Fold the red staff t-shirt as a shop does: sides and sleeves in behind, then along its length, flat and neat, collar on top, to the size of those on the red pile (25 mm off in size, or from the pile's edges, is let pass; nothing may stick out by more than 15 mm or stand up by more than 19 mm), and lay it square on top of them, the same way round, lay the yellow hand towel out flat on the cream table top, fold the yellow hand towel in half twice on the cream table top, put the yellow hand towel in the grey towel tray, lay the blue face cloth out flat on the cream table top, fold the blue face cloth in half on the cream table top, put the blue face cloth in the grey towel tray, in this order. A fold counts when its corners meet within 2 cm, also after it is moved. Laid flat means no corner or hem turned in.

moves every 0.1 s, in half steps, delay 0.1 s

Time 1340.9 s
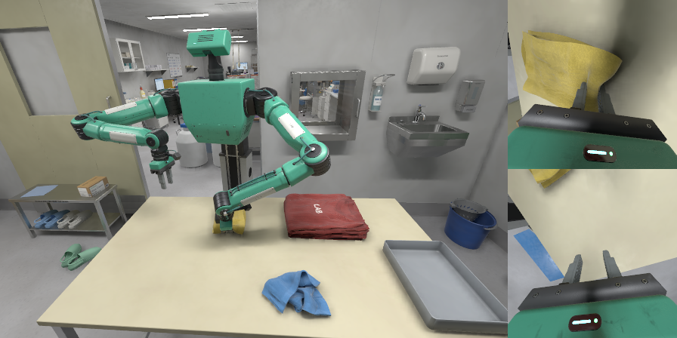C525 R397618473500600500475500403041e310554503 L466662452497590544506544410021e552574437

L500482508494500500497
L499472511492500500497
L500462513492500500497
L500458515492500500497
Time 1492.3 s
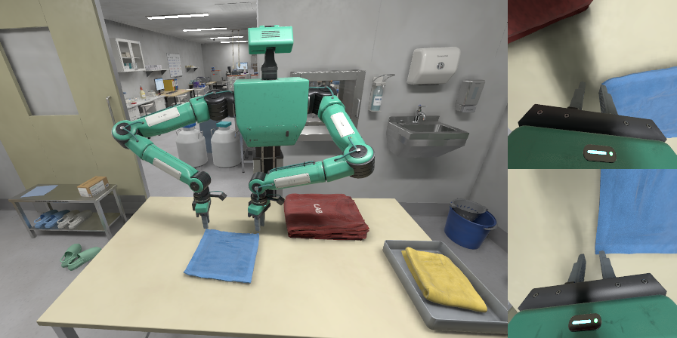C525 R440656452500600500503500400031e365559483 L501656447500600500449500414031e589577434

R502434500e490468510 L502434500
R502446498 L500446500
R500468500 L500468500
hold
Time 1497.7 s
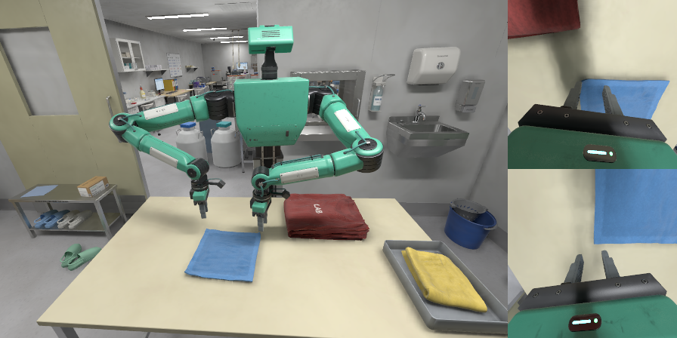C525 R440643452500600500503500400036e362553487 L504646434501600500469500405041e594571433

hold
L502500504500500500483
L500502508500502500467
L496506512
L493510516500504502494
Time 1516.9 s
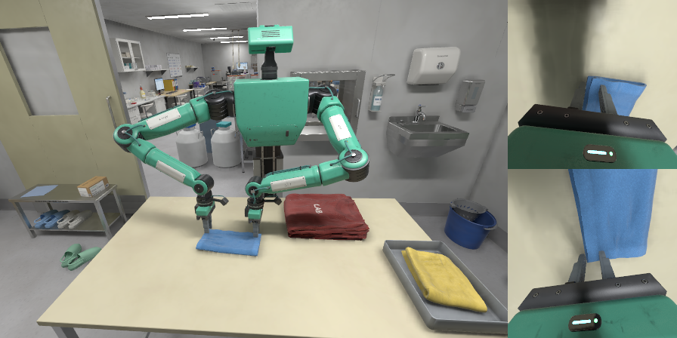C525 R442662448499600494486494401026e367562480 L497662442499600493486493401026e587582437

R503498520510500500500e502496492 L505500520510500498500
R505498522e500496496 L505498522506500500500
R505496520 L503496522
R503494520 L503494518
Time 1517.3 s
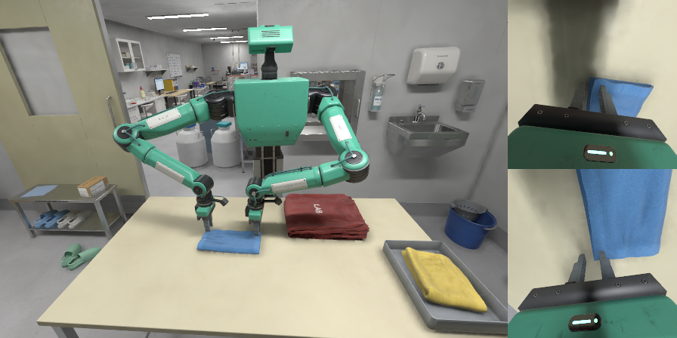C525 R443662452500600500486500401026e367562480 L498662446500600500486500401026e587583437

R503490516 L503490514
R504482510 L504482510
R502472504500500500507 L502472506500500500507
R502460504 L502460504
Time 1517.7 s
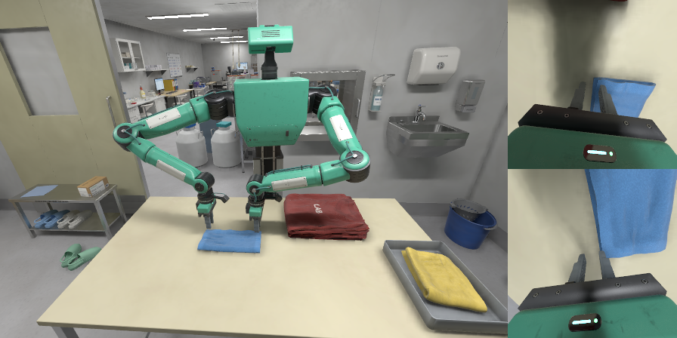C525 R443660455500600500486500401026e367561481 L498660448499600500486500401026e588582437

R502454504500500500510 L502454504500500500507
R502454502 L502456502
R500462500 L500460500
R500478500 L502478500
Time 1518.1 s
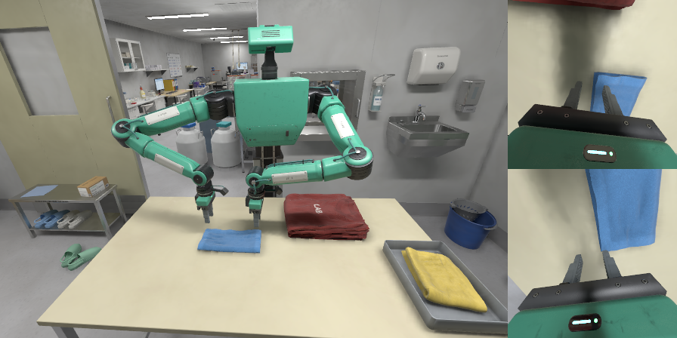C525 R443651455500600500486500401040e365557484 L498651449499600500486500401040e589578435

L502492502
hold
hold
hold
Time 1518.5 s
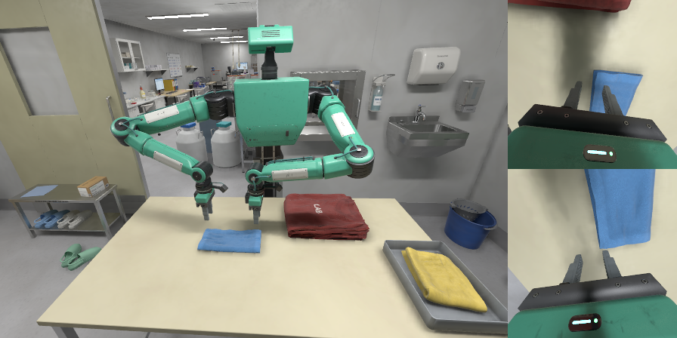C525 R443648455500600500486500401040e364556484 L498648448500600500486500401040e589577435

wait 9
R502500500498500500500 L502502500
R502504496496498500500 L500506500498498500500
R500510490496496500500 L500510496494496500500
R501514484494496502500 L498516494492496500500e492502500
R501516482490498502500 L498520494492496502500e492502500
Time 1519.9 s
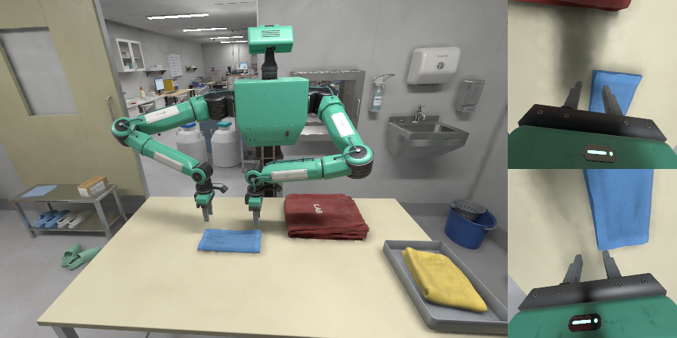C525 R443649453500600498488498401040e364557484 L498650448500600498487498401040e588578435

R501518482490496500503 L500520492490496502500e494506502
R501520484490494500500 L500520492488494502500
R503522486488496502500 L500524494490494502500
R502524492490496502500e506508488 L500526496492496500500
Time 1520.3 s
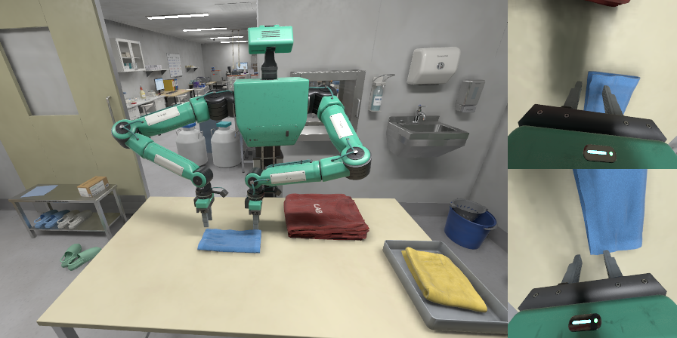C525 R443654449500599490491490401043e365560483 L497656445499599490492489401040e586580436

R502524498 L502524498494498500500
R500524498 L502524500
R500522500 L502524500
R502516502 L502516502
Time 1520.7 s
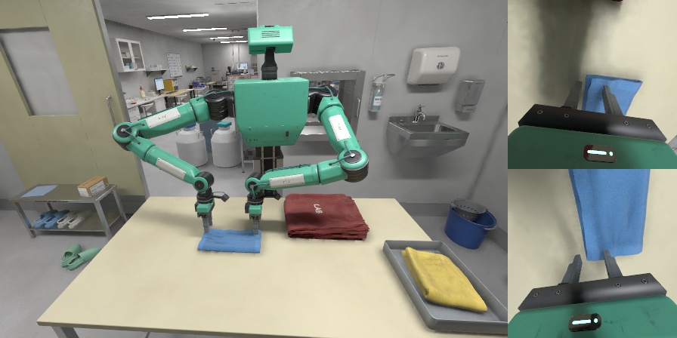C525 R443660447499599487493487401043e367562481 L497661445500599486493486401040e586583437

R502508500 L500508502
R502502502
R502500502 L502500502
hold
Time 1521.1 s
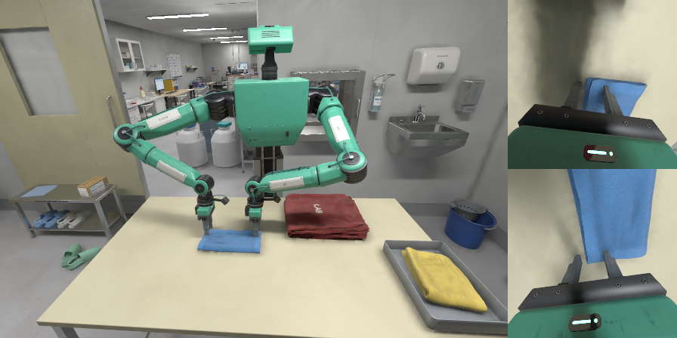C525 R443662447499599487493487401043e367562480 L497663445499599486493486401040e585584437

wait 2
R502500502 L502500500
R502502502 L502502500
R502504502 L502504502
R502504500
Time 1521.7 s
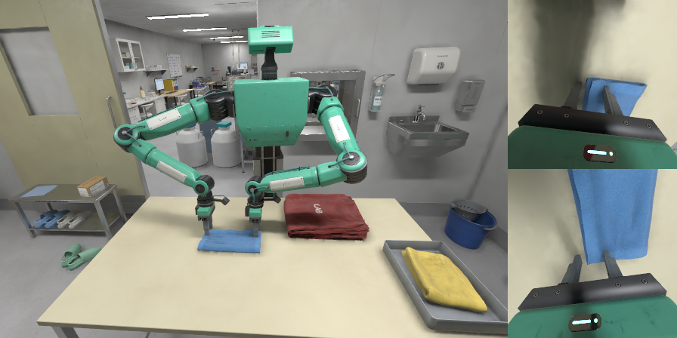C525 R443663447499599487493487401043e367563480 L497664445499599486493486401040e585584437

R502504500
R500504500 L502502502
R500504502 L502504500
hold
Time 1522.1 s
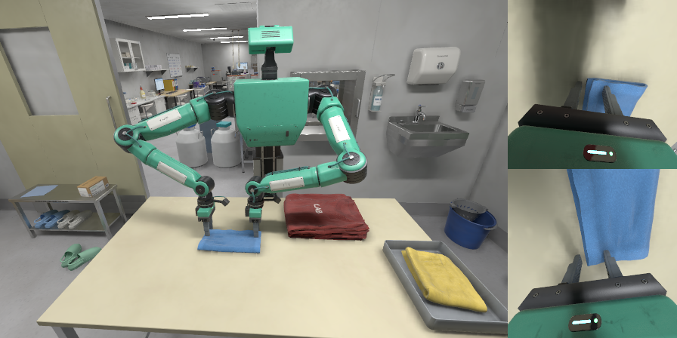C525 R443664447499599487493487401043e368563480 L497664445499599486493486401040e585584437

R500504500
hold
hold
R500504500500500500495 L502504500500500500497
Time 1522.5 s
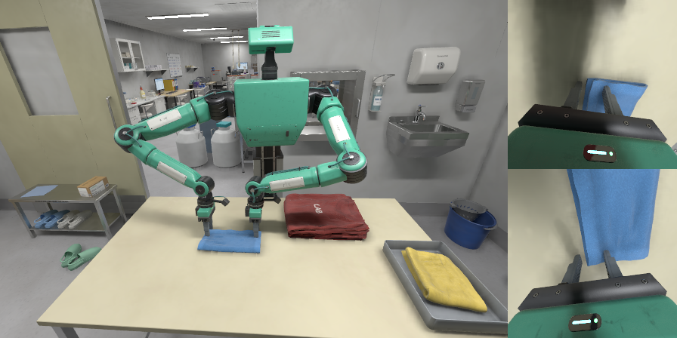C525 R443664447499599487493487401043e368563480 L497664445499599487493487401040e585584437

R500504498 L502504498
R500504496500500500491 L500504496500500500496
L500502496498500500500
R500502496498500500495 L500502496496500500495
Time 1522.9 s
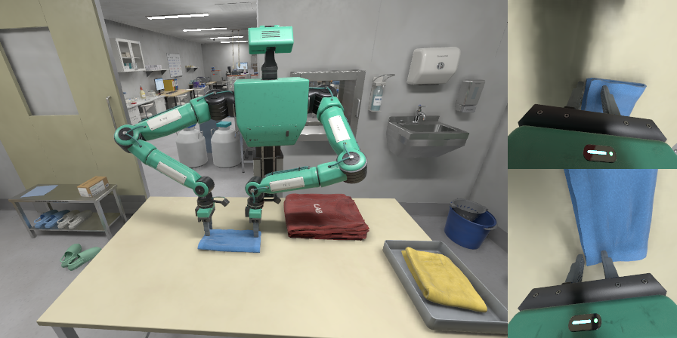C525 R443664447499599487493487401034e368563480 L497664444499599486493486401034e585584437

R500504494496500500500 L502504496
R500504496496500502497 L502504496496500500496
R500504496 L502504494496500502500
R500504496496500500495 L502502496496500502495
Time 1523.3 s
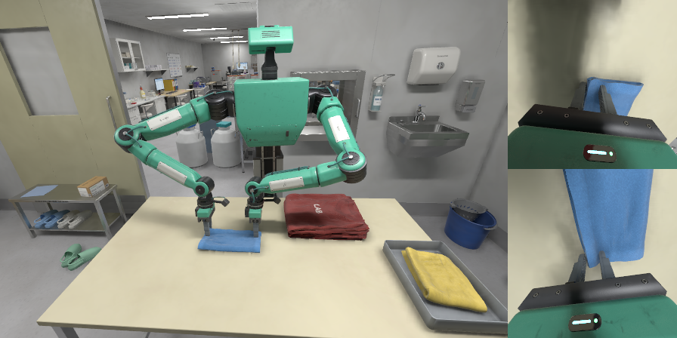C525 R443664446499599485493485401026e368564480 L497664443499599484493484402026e585584437

R500504494494500500500 L502504494494500500500
R500504498496500500497 L502504496494500500496
R500504496494502502500 L502504496494500500500
R500504496494502502495 L502504496492500500496
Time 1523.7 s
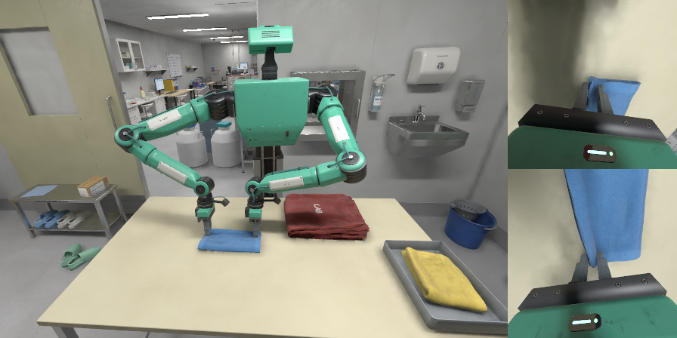C525 R443664444499598480493480402018e368564480 L497664442498598479493479402017e585584437

R500504496492500502500 L502504494490500500500
R500504498492500500493 L502502496492500500493
R500504498494500500493 L502504496496500500493
hold
